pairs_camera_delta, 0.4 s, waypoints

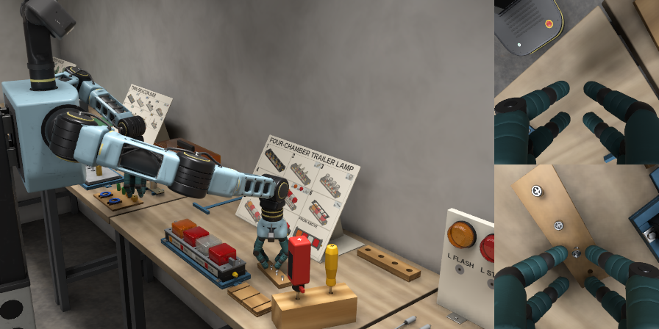R 69 271 1586, 0 94 33, -100 -2 7, 16, tips 19 -16 131, 19 16 131, -19 16 131, -19 -16 131. L -365 90 1869, 1 94 33, 6 -33 94, 13, tips 18 14 131, 19 -15 131, -19 -14 131, -19 15 131. Base. Camera 1666, -1 -94 -33

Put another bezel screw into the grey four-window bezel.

R: position x=+0 y=+0 z=+0 grip=-12 thumb thumb_x=+0 thumb_y=+6 thumb_z=+0 index index_x=+0 index_y=-7 index_z=+0 middle middle_x=+0 middle_y=-7 middle_z=+0 ring ring_x=+0 ring_y=+5 ring_z=+0 | L: position x=+0 y=+0 z=+0 rotation rx=+0.0 ry=+0.0 rz=+0.1 grip=-1 thumb thumb_x=+0 thumb_y=+1 thumb_z=+0 index index_x=+0 index_y=+0 index_z=+0 middle middle_x=+0 middle_y=+0 middle_z=+0 ring ring_x=+0 ring_y=-1 ring_z=+0 | base forward=+0 left=+0 turn_left=+0.0
